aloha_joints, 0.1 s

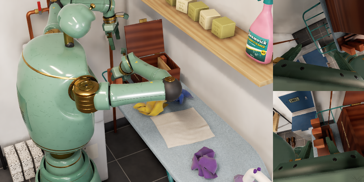R joints 104 25 -96 129 -114 51 2, 337 76 975, -3 67 -74, 100 5 0, 49. L joints 130 75 -104 125 136 -106 50, 418 310 1031, 14 -10 -98, -57 -82 0, 110. Torso joints 264. Base. Camera -237 -1411 2016, 33 74 -58, 91 -42 -1
[2.273, 1.301, -1.807, 2.188, 2.375, -1.856, 0.866, 1.00, 1.821, 0.442, -1.675, 2.251, -1.994, 0.887, 0.038, 0.45, 0.264, 0.000, 0.000, 0.000]

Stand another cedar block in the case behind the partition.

[2.272, 1.302, -1.807, 2.188, 2.374, -1.856, 0.865, 1.00, 1.812, 0.440, -1.683, 2.249, -2.008, 0.882, 0.040, 0.45, 0.264, 0.000, 0.000, 0.000]
